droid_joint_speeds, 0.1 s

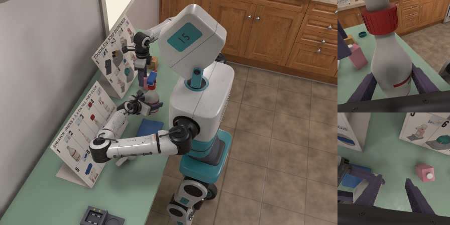R joints 99 45 -85 115 -79 97 60, 398 -170 190, 0 0 -100, 18 -98 0, 61. L joints 82 29 -105 111 -58 24 -54, 315 -126 104, -22 -83 -52, -97 26 1, 73. Torso joints 402. Base. Camera -166 994 1457, 22 -61 -76, -93 -37 3

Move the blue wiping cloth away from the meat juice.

[0.00, -0.01, 0.00, 0.00, 0.00, 0.00, 0.00, 0.53, -0.02, -0.62, -0.19, -0.40, -0.18, -0.38, 0.33, 0.51, 0.000, 0.000, 0.000, 0.00]
